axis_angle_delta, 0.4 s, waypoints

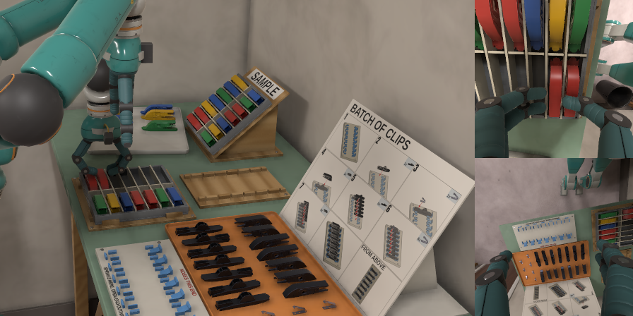R 382 -255 1112, 0 0 -100, 0 100 0, 126, tips 0 -75 146, 12 74 147, -12 74 147. L 356 128 839, 0 0 -100, -99 -12 0, 21, tips 0 20 130, 12 -18 131, -12 -18 131. Base. Camera 313 -1398 1545, 21 89 -40, 98 -20 5

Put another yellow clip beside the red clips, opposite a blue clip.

right index: 0.0 0.0 0.0
left position: 1.8 13.4 1.5; rotation: 0.01 0.01 1.00 24.7; gripper: 2.1; thumb: 0.0 0.0 0.0; index: 0.0 0.0 0.0; middle: 0.0 0.0 0.0
